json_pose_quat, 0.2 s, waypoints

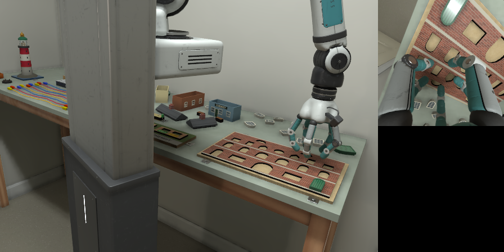R 399 -262 909, -1 0 -100, 7 100 0, 59, tips 0 -37 146, 35 -12 147, 22 30 147, -22 31 147, -35 -12 147. Base. Camera -372 -625 1244, 61 71 -35, 77 -63 6
{"arm": {"position": [0.399, -0.262, 0.909], "rotation": [0.004, -0.035, -0.999, 0.002], "gripper": 0.059, "thumb": [0.000, -0.037, 0.146], "index": [0.035, -0.012, 0.147], "middle": [0.022, 0.030, 0.147], "ring": [-0.022, 0.031, 0.147], "little": [-0.035, -0.012, 0.147]}, "base": [0.000, 0.000, 0.000]}

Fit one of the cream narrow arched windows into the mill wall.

{"arm": {"position": [0.443, -0.228, 0.907], "rotation": [-0.001, -0.001, -1.000, 0.000], "thumb": [0.000, -0.038, 0.146], "index": [0.035, -0.011, 0.147], "middle": [0.022, 0.031, 0.147], "little": [-0.035, -0.011, 0.146]}}
